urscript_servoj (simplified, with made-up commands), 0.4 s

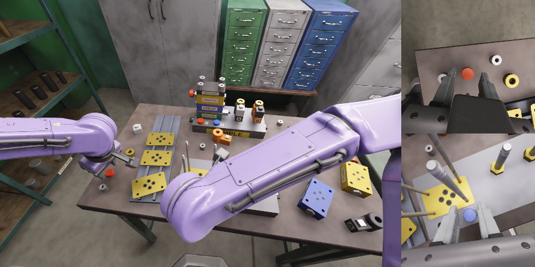R joints 122 12 83 132 -54 -110 -12, 318 -2 83, 50 -13 -86, -26 -97 0, 33. L joints 169 49 12 138 -56 -85 152, 374 323 52, 12 34 -93, 94 -34 0, 42. Torso joints 641. Base. Camera 129 7 515, 67 5 -74, 8 -100 0
right: servoj([2.1303, 0.2089, 1.4433, 2.3045, -0.9451, -1.9114, -0.2093])
right: rq_move(165)
left: servoj([2.9518, 0.8501, 0.2135, 2.4136, -0.9825, -1.4814, 2.6511])
left: rq_move(142)
set_torso([0.641])
set_base([0.000, 0.000, 0.0000])

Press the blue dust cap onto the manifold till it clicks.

right: servoj([2.0784, 0.2072, 1.4238, 2.3061, -0.9768, -1.8688, -0.2213])
left: servoj([2.9512, 0.8507, 0.2127, 2.4144, -0.9846, -1.4805, 2.6519])
